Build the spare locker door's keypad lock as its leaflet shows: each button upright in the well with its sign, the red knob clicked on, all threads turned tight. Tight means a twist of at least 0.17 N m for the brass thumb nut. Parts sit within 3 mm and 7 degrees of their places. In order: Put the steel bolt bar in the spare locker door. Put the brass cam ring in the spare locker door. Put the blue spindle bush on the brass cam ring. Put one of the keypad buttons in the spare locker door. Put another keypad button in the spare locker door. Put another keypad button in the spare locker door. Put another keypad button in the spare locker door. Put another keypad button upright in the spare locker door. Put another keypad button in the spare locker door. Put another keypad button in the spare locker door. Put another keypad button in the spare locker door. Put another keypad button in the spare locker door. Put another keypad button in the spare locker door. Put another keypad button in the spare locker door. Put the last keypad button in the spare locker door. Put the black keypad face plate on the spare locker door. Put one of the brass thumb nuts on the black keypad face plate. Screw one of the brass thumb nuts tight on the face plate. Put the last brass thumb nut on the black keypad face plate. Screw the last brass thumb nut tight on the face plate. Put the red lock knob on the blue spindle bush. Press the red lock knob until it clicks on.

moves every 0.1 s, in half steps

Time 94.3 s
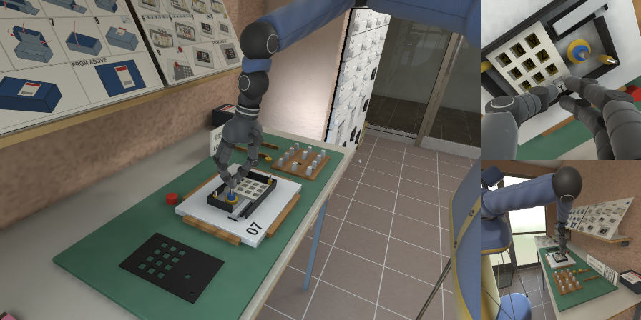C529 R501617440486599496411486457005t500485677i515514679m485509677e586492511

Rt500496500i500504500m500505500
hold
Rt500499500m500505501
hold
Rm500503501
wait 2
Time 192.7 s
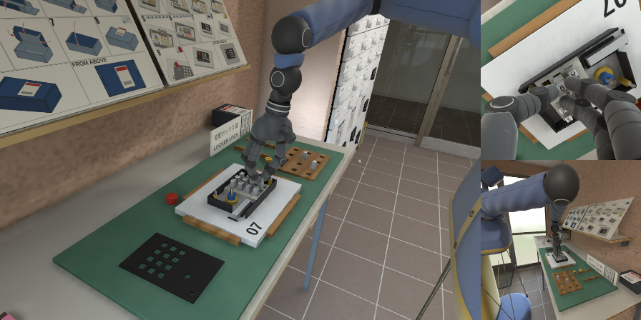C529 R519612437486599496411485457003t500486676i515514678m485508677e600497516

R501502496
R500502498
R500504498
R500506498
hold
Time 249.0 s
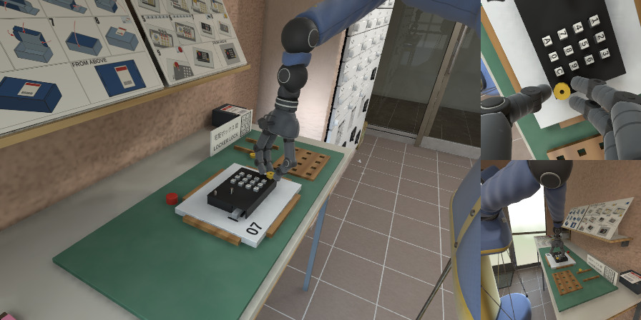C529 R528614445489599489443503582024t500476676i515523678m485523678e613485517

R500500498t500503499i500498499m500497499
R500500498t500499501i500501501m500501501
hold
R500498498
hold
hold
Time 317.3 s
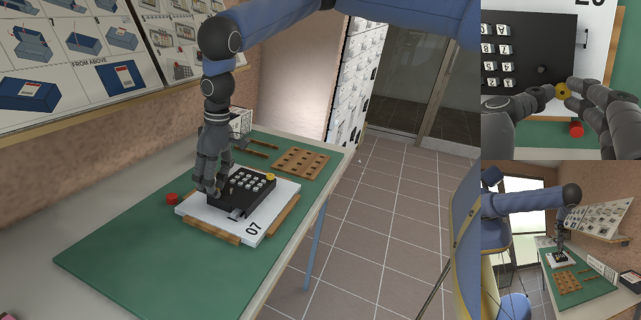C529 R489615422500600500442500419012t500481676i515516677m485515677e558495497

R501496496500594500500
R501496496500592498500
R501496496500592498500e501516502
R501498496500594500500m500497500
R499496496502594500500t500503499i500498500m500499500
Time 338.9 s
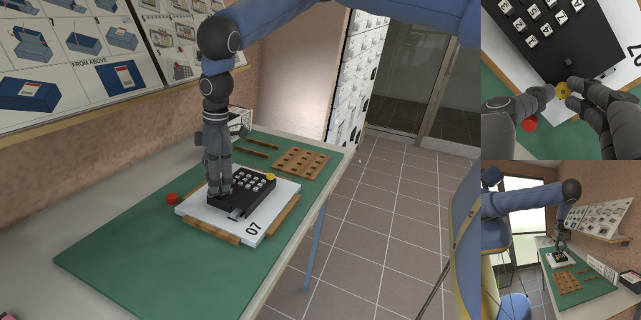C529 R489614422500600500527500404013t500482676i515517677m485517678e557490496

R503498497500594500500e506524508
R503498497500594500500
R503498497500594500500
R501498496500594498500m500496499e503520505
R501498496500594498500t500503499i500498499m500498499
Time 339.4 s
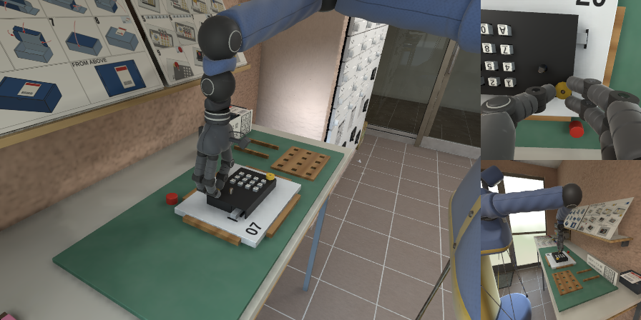C529 R489614422500600500442500418013t500482676i515517677m485517678e559496497

R501498496502594500500t500499500i500501500m500501500
R501498496502566500500t500498500i500502500m500502500
R500498498500528500500t500497500i500504500m500503500e503504503
Rt500498500m500503500e502490500
R501500496t500498500e499486498
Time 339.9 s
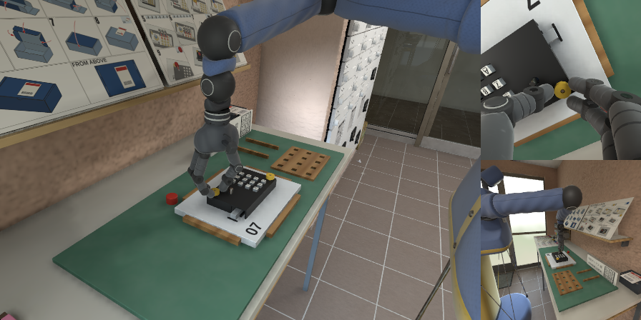C529 R489615422500600500411500454020t500478677i515520677m485520678e559498498

Ri500501500e499490498
Rt500499500m500501500
Rt500499500i500501501m500501500
hold
Rt500502500i500500501m500499500
Rt500505500i500495500m500496500
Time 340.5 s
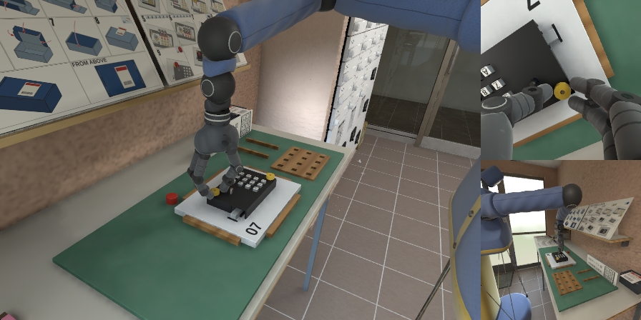C529 R490615422500600500411500454022t500478677i515522678m485521678e558496497

hold
Rt500502500i500494500m500496500
R500498498t500499500i500499500m500495500
Rt500503499i500498499m500499500
Rt500519492i500486494m500488495
Rt500533483i500475488m500478489
Rt500535481i500472487m500475488
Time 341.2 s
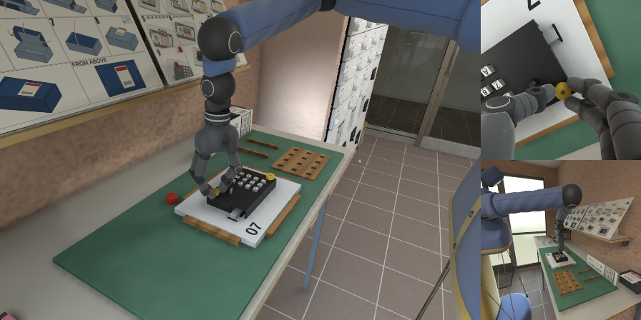C529 R490615422500600500411500454012t500482676i515517678m485515677e559496497

R501496496500512500500t500535479i500470485m500475488e502490500
R499498496500526500500t500537478i500468484m500476488e496472493
R499498496500534500500t500536479m500478490e496474493
R499498496500540500500t500534480i500470485m500480491e498466493
R501498496500544500500t500535479i500469484m500477489e498474493
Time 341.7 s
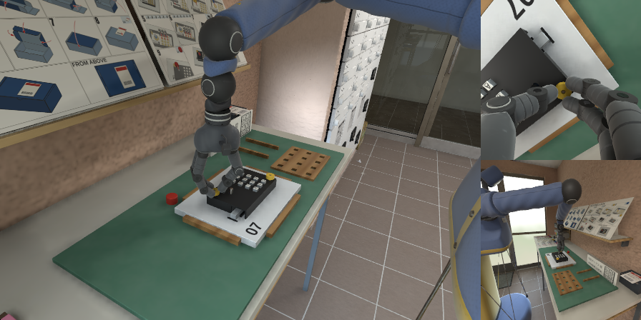C529 R490614422500600500403500477000t500491672i515513676m485512676e557488495

R500504498500544500500t500527484i500473487m500476488
R500506498500542500500i500473486m500476487
R502506499500542500500
R501506496500542500500e500514502
R501506496502540500500
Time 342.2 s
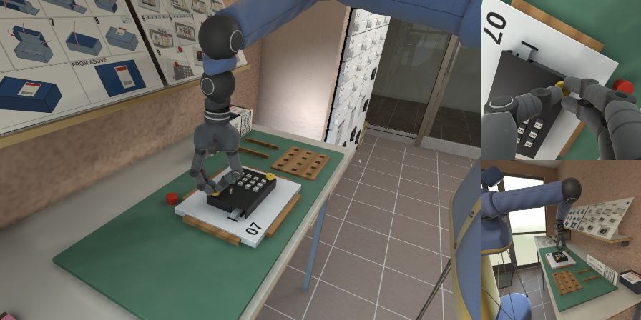C529 R490614422500600500401500517000t500491672i515513676m485512676e557489495

R501506496502528500500
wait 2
Ri500474486
Rt500522487i500478489m500481490
Rt500506497i500492496m500494497
Rt500490504i500506501m500507502
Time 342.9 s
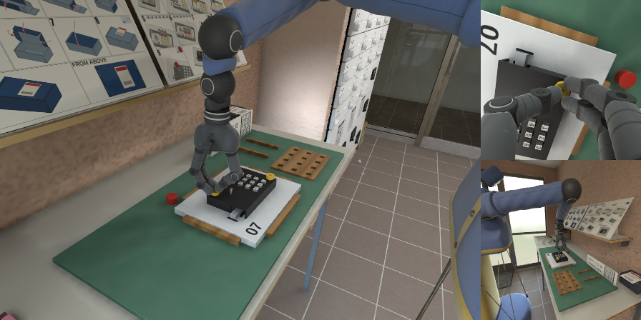C529 R490614422500600500404500528000t500490672i515513676m485512676e557489495

Rt500486505i500510502m500511502
Rt500483506i500511502m500512503
Rt500482506
Rt500480507i500502501m500502501
Rt500479507
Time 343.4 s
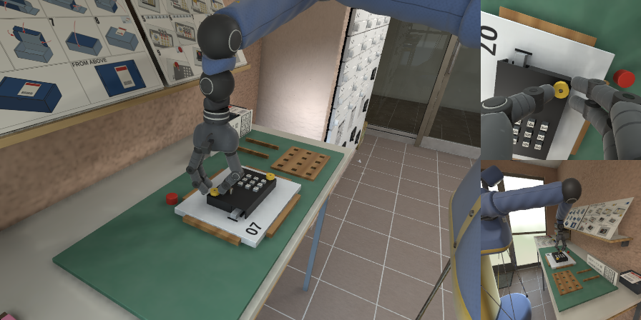C529 R489614422500600500404500528026t500474677i515523678m485523679e557489495

R505508497500482500500i500499500
R502500499500454500500t500501500
R502500500500436500500e500490498
R502500500500428502500t500506499
R500500500500428502500t500504499e502486499
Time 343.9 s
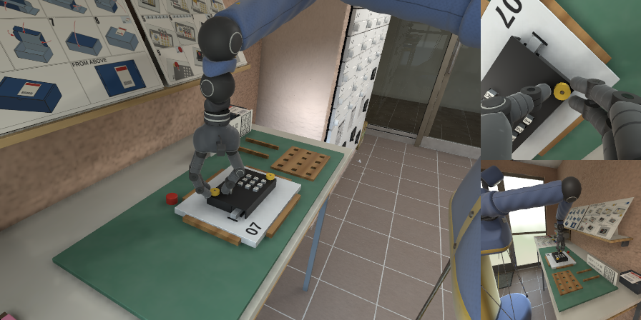C529 R490615422500600500402500480025t500475677i515522678m485522679e557487495

R501498502500432502500t500504500i500498500m500497500
R500498500500454500500t500506500i500494500m500494500
R500498498500480500500m500494500
Rt500506500i500494500m500494500
Rt500503499i500497499m500497499
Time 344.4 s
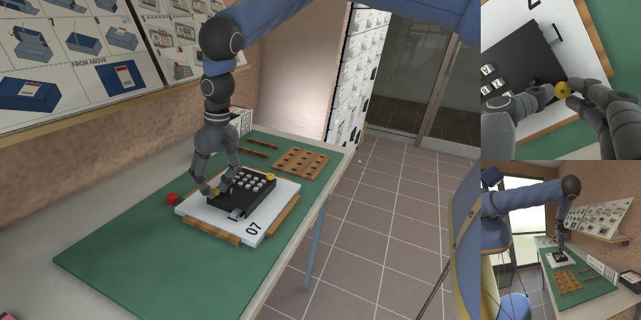C529 R489615422500600500411500454015t500480678i515518679m485518679e557485494

Rt500518492i500486494m500485494
Rt500532482i500475488m500474487
Rt500534481i500473487m500475488
Rt500529485i500477490m500480491
R501496496502512500500t500531483i500474488m500477489
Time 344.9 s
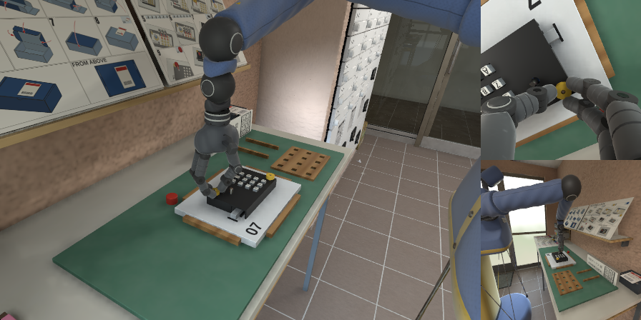C529 R490615422500600500411500455009t500483676i515516678m485514677e557485494

R501496496502526500500t500534480i500471486m500474487
R501498496500536500500t500536478i500470485m500473486
R501498496500542500500m500472486e503510505
R501496496500544500500
R499496496500544500500
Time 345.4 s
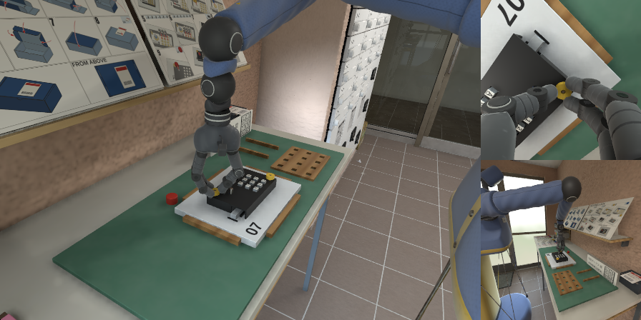C529 R490615422500600500401500489008t500485675i515515677m485515678e557487495

R499498496500544500500m500471485
R499502498500544500500e501512502
R500506498500544502500
R500506498501540502500
R500506498502528500500
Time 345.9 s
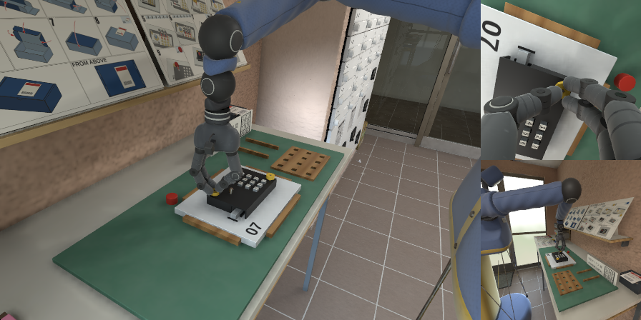C529 R490614422500600500403500525000t500491672i515512677m485513677e557489495

R500506498500514500500
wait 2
Rt500527484i500475487m500474486
Rt500516492i500485492m500484492
Rt500497501i500501499m500500498
Rt500486504i500510501m500509501
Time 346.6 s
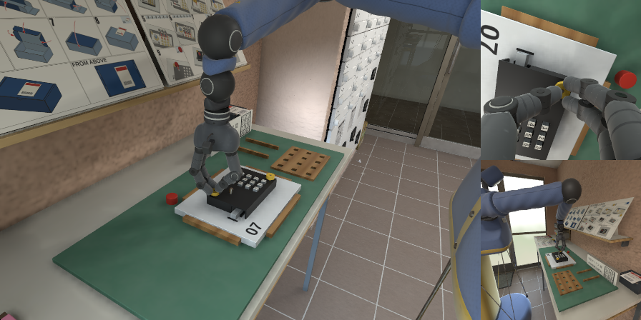C529 R489614422500600500404501528001t500490672i515513676m485513676e557490495

Rt500484505i500511502m500511502
Rt500482506i500512503m500512503
Rt500481506i500505501m500505501
Rt500480507i500501500m500501500
Rt500485505m500498500
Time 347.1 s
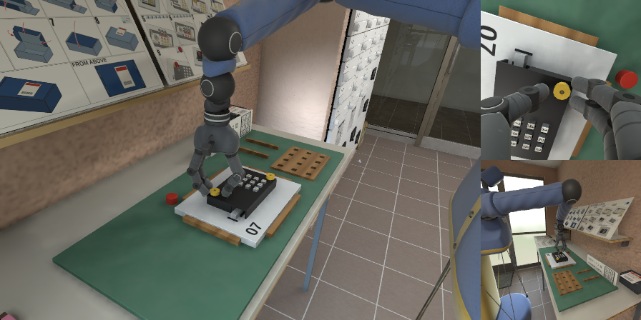C529 R489615422500600500404500529031t500471678i515524678m485524678e557490495

Rt500501501i500499500
Rt500503500m500499500
Rt500505499
Rt500505498
R500496498t500505498
R500484498t500504499
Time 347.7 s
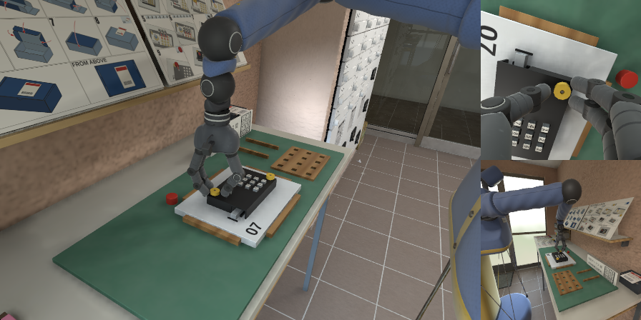C529 R490615422500600500404500529026t500475677i515523678m485523679e557490496

R496472499502492500500t500496500i500505500m500506500
R484466500501472502500t500493500i500507500m500507500e501474496
R471466501500454502500e498472493
R466474504500448502500e494476490
R464486506501444502500
